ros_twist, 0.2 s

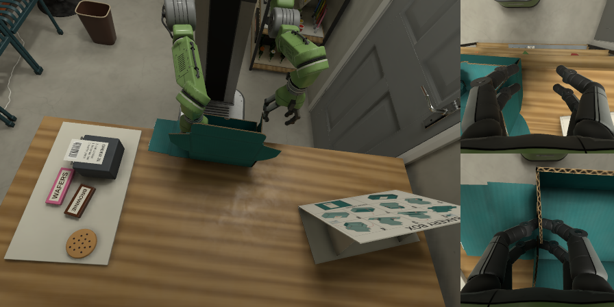R 573 -65 847, -8 0 -100, -2 100 0, 0, tips 19 -3 144, 18 12 144, -18 6 139, -18 -8 139. L 511 227 949, 2 -5 -100, 2 100 -5, 60, tips 18 38 147, 18 -37 147, -18 -38 146, -18 38 146. Base. Camera 1019 -14 1637, -44 10 -89, -5 99 13

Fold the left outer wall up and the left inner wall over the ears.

right_twist: {linear: {x: 0.000, y: 0.000, z: 0.000}, angular: {x: 0.00, y: 0.00, z: 0.00}}
right_gripper: {position: 0.000}
right_thumb: {thumb_x: 0.000, thumb_y: 0.000, thumb_z: 0.000}
right_index: {index_x: 0.000, index_y: 0.000, index_z: 0.000}
right_middle: {middle_x: 0.000, middle_y: 0.000, middle_z: 0.000}
right_ring: {ring_x: 0.000, ring_y: 0.000, ring_z: 0.000}
left_twist: {linear: {x: 0.024, y: -0.059, z: -0.019}, angular: {x: -0.15, y: 0.16, z: -0.26}}
left_gripper: {position: 0.060}
left_thumb: {thumb_x: 0.000, thumb_y: 0.000, thumb_z: 0.000}
left_index: {index_x: 0.000, index_y: 0.000, index_z: 0.000}
left_middle: {middle_x: 0.000, middle_y: 0.000, middle_z: 0.000}
left_ring: {ring_x: 0.000, ring_y: 0.000, ring_z: 0.000}
cmd_vel: {linear: {x: 0.000, y: 0.000}, angular: {z: 0.00}}
